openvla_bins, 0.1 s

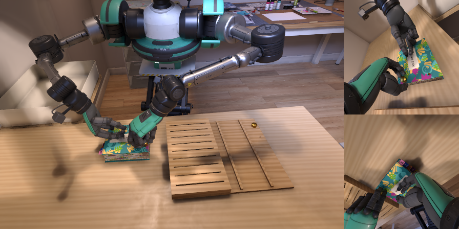R -173 55 706, 95 22 24, -32 74 59, 11, tips 15 34 125, 23 60 125, 6 60 125, -10 40 66, -21 39 60. L -92 90 692, 4 77 64, 94 -24 23, 22, tips 15 -28 124, 24 -65 125, 6 -65 125, -10 -40 66, -21 -39 59. Base. Camera 570, -3 -77 -64

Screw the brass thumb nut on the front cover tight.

128 128 128 128 128 128 37 128 128 128 128 128 128 128 128 128 128 128 128 128 128 128 128 128 128 127 106 109 57 128 128 128 128 128 128 128 128 128 128 128 128 128 128 128 128 128 128
